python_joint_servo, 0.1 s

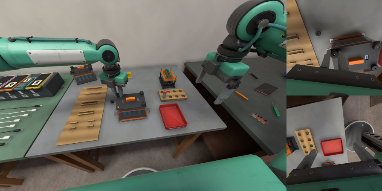R joints 123 68 -89 130 -59 106 -23, 372 -297 215, -1 0 -100, -100 0 1, 110. L joints 113 28 -101 110 109 -84 58, 501 63 118, 0 0 -100, -36 -93 0, 21. Torso joints 523. Base. Head -8 45. Camera 135 -13 457, 70 -10 -71, -14 -99 0
right.servo_j([2.143, 1.181, -1.545, 2.266, -1.034, 1.848, -0.409])
right.gripper.move(0.110)
left.servo_j([1.969, 0.492, -1.756, 1.913, 1.901, -1.464, 1.005])
left.gripper.move(0.021)
torso.move(0.523)
base.move(0.000, 0.000, 0.000)
head.move(-0.144, 0.779)

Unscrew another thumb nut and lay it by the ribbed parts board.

right.servo_j([2.142, 1.181, -1.546, 2.266, -1.035, 1.848, -0.408])
left.servo_j([2.010, 0.485, -1.803, 1.917, 1.920, -1.428, 1.520])
left.gripper.move(0.000)
head.move(-0.142, 0.779)
